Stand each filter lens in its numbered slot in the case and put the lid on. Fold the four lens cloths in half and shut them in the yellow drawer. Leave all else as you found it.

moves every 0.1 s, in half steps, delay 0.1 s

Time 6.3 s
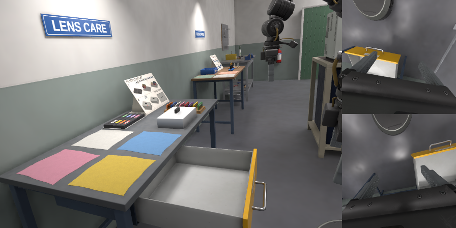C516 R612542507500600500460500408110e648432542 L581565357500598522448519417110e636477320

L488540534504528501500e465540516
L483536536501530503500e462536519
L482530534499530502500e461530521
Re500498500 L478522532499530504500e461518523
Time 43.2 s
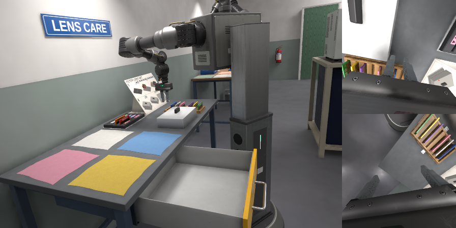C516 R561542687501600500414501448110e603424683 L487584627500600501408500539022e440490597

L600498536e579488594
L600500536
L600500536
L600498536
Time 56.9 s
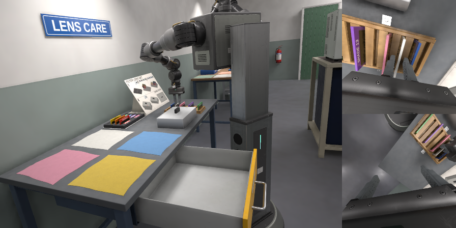C516 R561542687501600500414501448110e603424684 L505600658500600500408500539022e466500623

L503512499
L500506500
hold
L498500499
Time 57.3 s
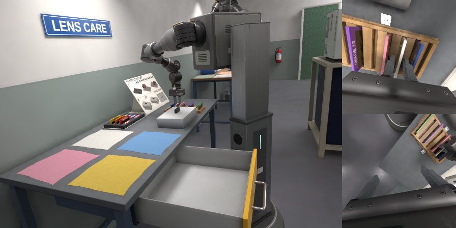C516 R562542687500600500414500448110e603424684 L505602658500600500408500540022e466502622

hold
L500498500500500500478
hold
hold
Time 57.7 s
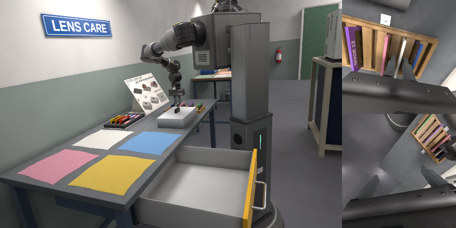C516 R561542687500600500414501448110e603424684 L505602658500600500408500540011e466502622

hold
hold
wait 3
L500494500
L500488500
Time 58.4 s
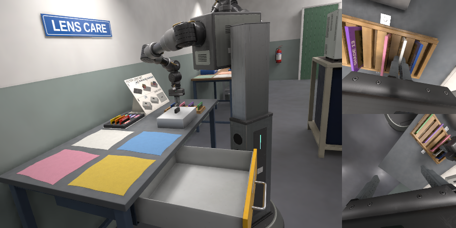C516 R561542687500600500414501448110e603424684 L505602658500600500408500540005e466502622

L500480500
L501476498
L501470498
L500466500
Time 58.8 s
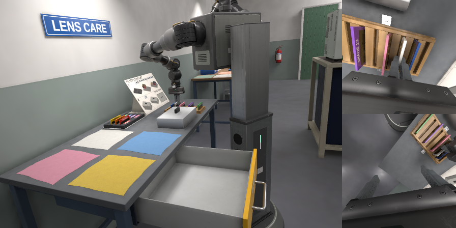C516 R561542687500600500414501448110e603424684 L505598658500600500408500540005e466500622

L502458501
L500452500
L499442497
L491436496e485450494
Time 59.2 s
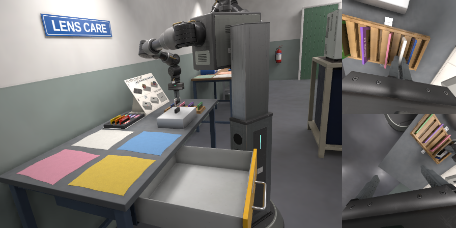C516 R561542687500600500414501448110e603424684 L505590658500600500408500540005e464495622

L464448481e468452478
L435464468e446468457
L414482457e433484441
L404494455e433490432
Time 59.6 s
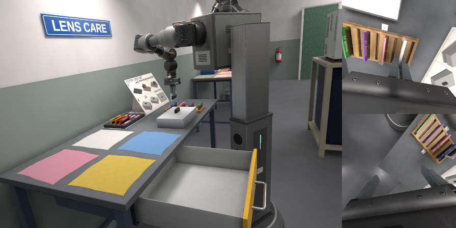C516 R562542687500600500414500448110e603424683 L497580654500600500408500540005e458487618

L402500454e437492432
L406502456e443492432
L408498456
L407498454
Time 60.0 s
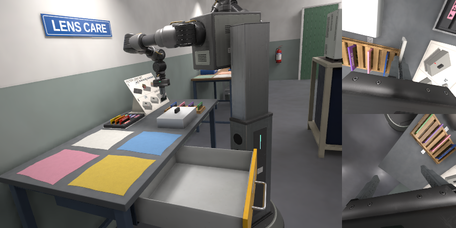C516 R561542687501600500414501448110e603424684 L478580646500600500408500540005e445485604

L407500454
L405500453
L404500455
L406500456e471490432
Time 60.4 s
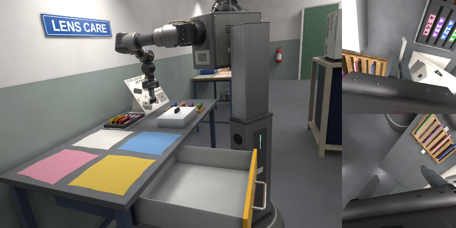C516 R561542687500600500414500448110e603424684 L459580636500600500408500540005e436484589

L408498456e473486438
L408498454
L408498456
L405502453
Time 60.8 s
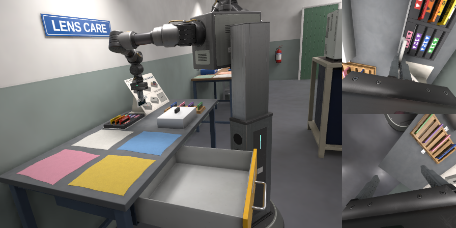C516 R561542687500600500414500448110e603424684 L440580628500600500408500540005e431482576

L404500455
L406498456
L408500454
L408498454e497496471
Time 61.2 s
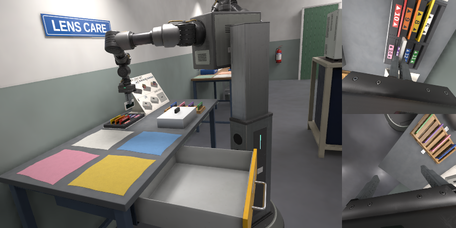C516 R561542687500600500414501448110e603424684 L421580619501600500408501540005e428482566

L407500454e497494480
L406500456
L409508457
L417522460
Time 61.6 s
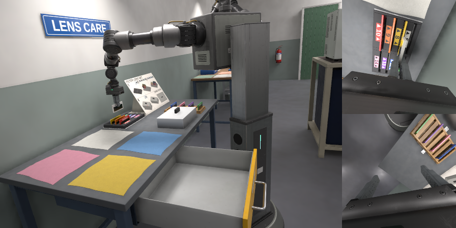C516 R561542687500600500414501448110e603424683 L403580610501600500408501540005e427482562

L444542473
L474556490
L496554499
L502540501
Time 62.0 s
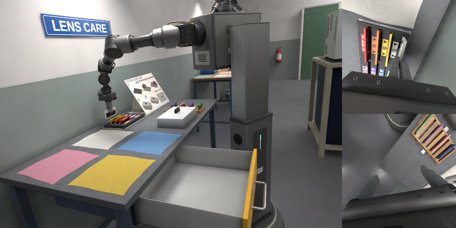C516 R561542687500600500414501448110e603424684 L393589605501600500408501540005e428487564

L502522501
hold
hold
hold
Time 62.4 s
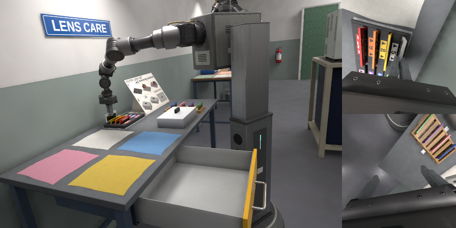C516 R561542687500600500414501448110e603424684 L393593606500600500408500540005e428491565

hold
L500500500
L500504500
L500508500
L502510501
L502510501
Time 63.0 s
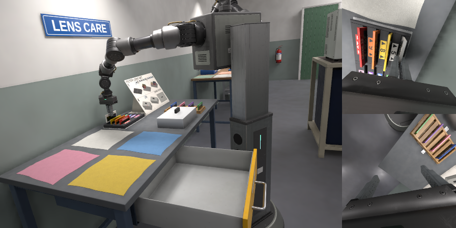C516 R561542687500600500414501448110e603424684 L393594606500600500408500540005e428492566

L500512500
L500512500
L500512500
L500512500
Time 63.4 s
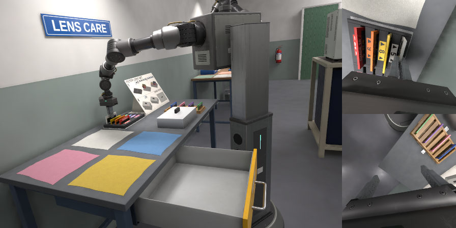C516 R561542687500600500414501448110e603424684 L393596606500600500408500540005e428493566

L501512498
L500510500
L500510500
L500512500
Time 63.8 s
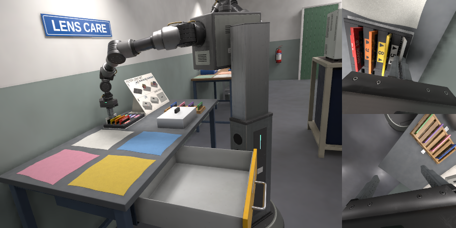C516 R561542687500600500414501448110e603424684 L393599606500600500408500540005e429495567

L501512498
L502510501
L502508501
hold
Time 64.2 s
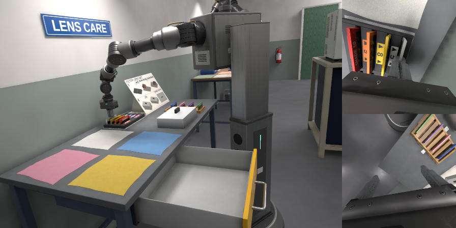C516 R561542687500600500414501448110e603424684 L393601606500600500408500540005e429497568

L500504500
hold
hold
L500500500
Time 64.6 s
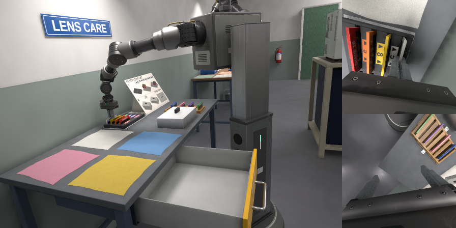C516 R562542687500600500414500448110e603424684 L394601606500600500408500540005e429497568

hold
hold
hold
hold
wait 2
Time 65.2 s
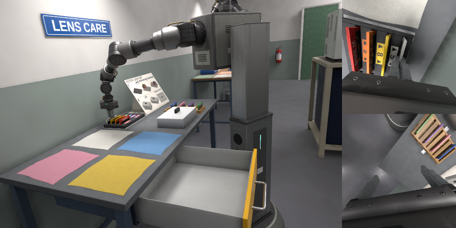C516 R561542687500600500414501448110e603424684 L394601606500600500408500540005e429497568

hold
L500500500500500500517
hold
hold
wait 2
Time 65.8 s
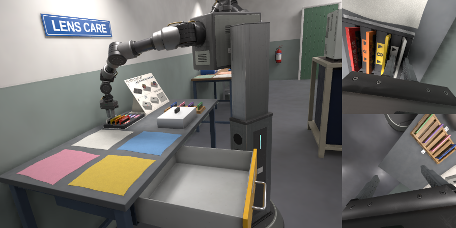C516 R561542687500600500414501448110e603424684 L393601606500600500408500540022e429497568

hold
L500488500
L500474500
L500452500
L506438500
L522432509
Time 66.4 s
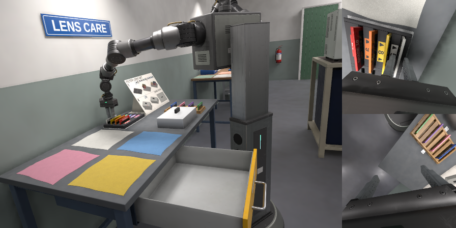C516 R561542687501600500414501448110e603424684 L393597606500600500408500540022e429494566

L546436519
L572456531
L588480538
L596498541e500494511
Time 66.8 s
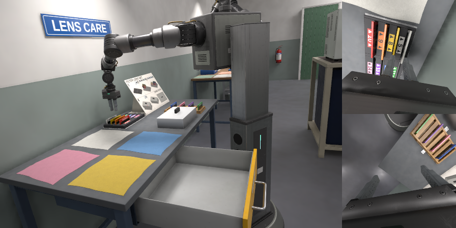C516 R561542687501600500414501448110e603424684 L401585609500600500408500539022e427486561

L598502541e503494520
L600500540
L598500540
L598500540
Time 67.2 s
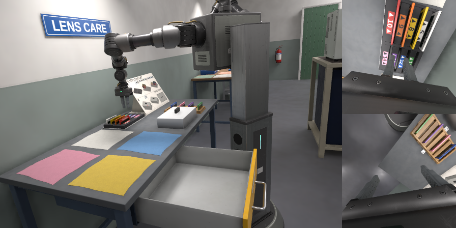C516 R561542687501600500414501448110e603424683 L420585617500600500408500540022e428485564

L598500540
L598500541
L598500541e517504561
L599500542e520502562
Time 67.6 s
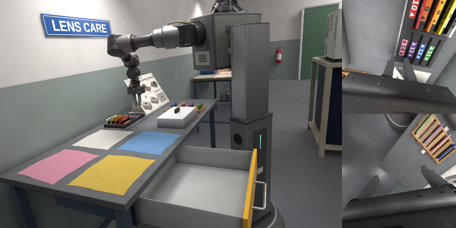C516 R561542687501600500414501448110e603424683 L440585625500600500408500539022e429487572

L598500540e524502568
L598500540
L596500541
L596500541
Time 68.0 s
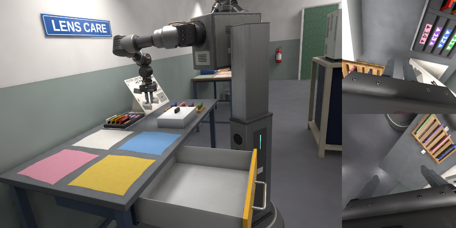C516 R561542687501600500414501448110e603424683 L459585633500600500408500539022e434487585

L598500541
L598500540
L598498540e552506575
L600498540e559502578
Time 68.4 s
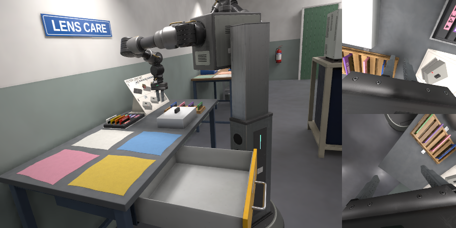C516 R561542687501600500414501448110e603424683 L478585641500600500408500539022e442490599

L598500541
L598500540
L596502539e576490574
L589518536e578498568
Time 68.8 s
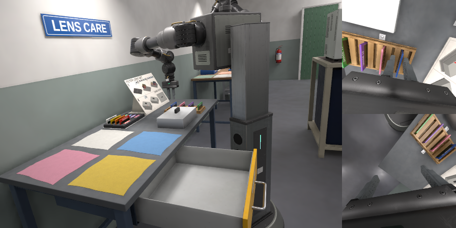C516 R561542687500600500414501448110e603424683 L497585649500600500408500540022e454491614

L575536532e571516554
L548556519
L520562508
L502558501e510552497
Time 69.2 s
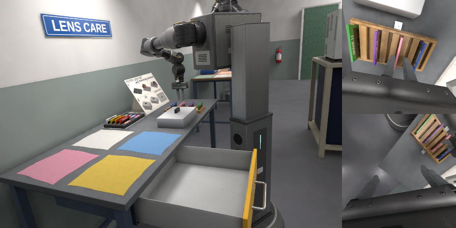C516 R562542687500600500414500448110e603424683 L512591655500600500408500540022e468494625

L496546499e503546493
L498534499e502532494
L500524500
L502512501
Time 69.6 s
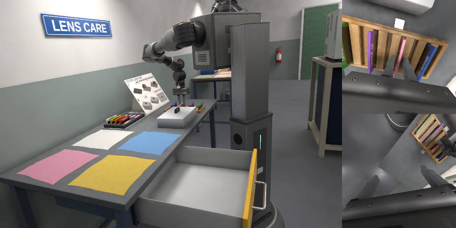C516 R561542687501600500414501448110e603424684 L513601655500600500408500539022e469502624

hold
hold
hold
L498500499500500500478
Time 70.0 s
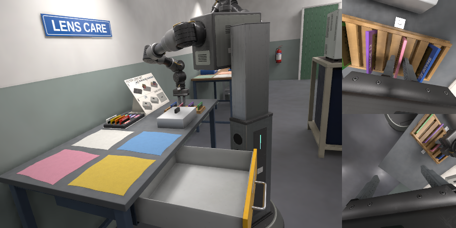C516 R561542687500600500414500448110e603424684 L513602655500600500408500540022e469504624

L500500500
hold
hold
hold
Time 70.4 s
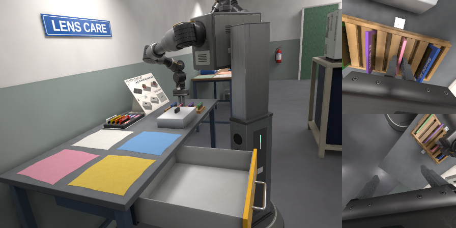C516 R561542687500600500414500448110e603424684 L513602655500600500408500540007e469504624

hold
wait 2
L500494500
L500488500
L500480500
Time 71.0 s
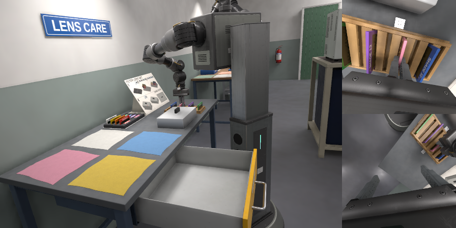C516 R561542687500600500414501448110e603424684 L513602655500600500408500540006e469503624

L500476500
L500468500
L500464500
L500458500
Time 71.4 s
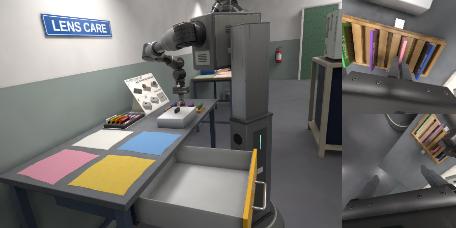C516 R561542687500600500414501448110e603424684 L513597655500600500408500540006e468501624

L500452500
L500442500
L495436496e491436501
L468442483e476426490
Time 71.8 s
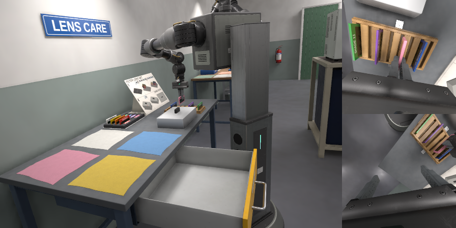C516 R561542687500600500414501448110e603424684 L513587655500600500408500540006e467494624

L440456467
L417474454
L409490448
L404498449
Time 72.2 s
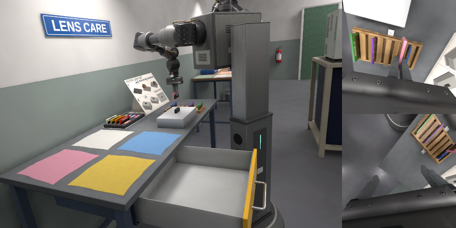C516 R562542687500600500414500448110e603424684 L501579648500600500408500540006e458483618

L406502449e433488426
L408500450
L409500448
L409498448
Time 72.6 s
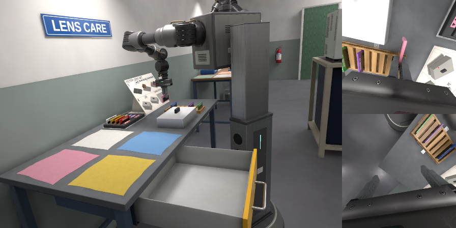C516 R561542687500600500414500448110e603424684 L482579639500600500408500540006e445482603

L405500447
L405500447
L406500449
L405500453
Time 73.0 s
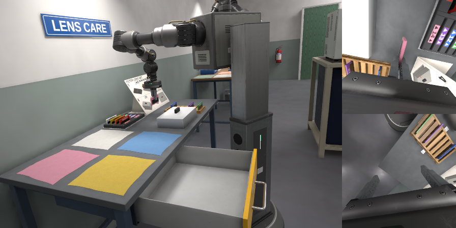C516 R561542687500600500414501448110e603424684 L464579628500600500408500540006e434481586

L404500459499500502500
L401500477
L398500496
L400512512
